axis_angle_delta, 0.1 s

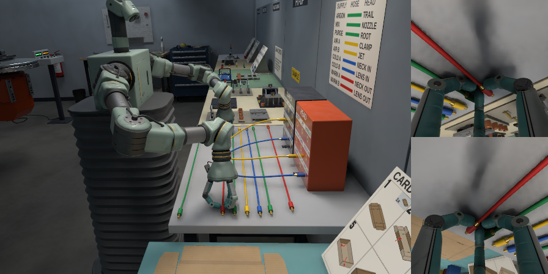R 437 -449 3, 3 -30 -95, 100 9 1, 15, tips 0 -18 133, 11 7 132, -13 8 133. L 437 270 3, 4 30 -95, -99 10 -1, 15, tips 0 17 133, 12 -8 132, -13 -8 133. Camera 464 -1283 553, -8 93 -35, 100 7 -5

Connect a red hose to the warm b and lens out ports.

right position: -0.1 -0.2 -0.5; rotation: -0.50 0.87 -0.05 0.4; gripper: 1.2; thumb: 0.0 0.2 -0.1; index: -0.3 -0.2 -0.1; middle: 0.3 -0.2 -0.2
left position: 0.0 0.2 -0.6; rotation: 0.63 0.77 0.09 0.6; gripper: 1.5; thumb: 0.0 0.2 0.0; index: -0.2 0.2 0.1; middle: -0.1 0.1 0.0
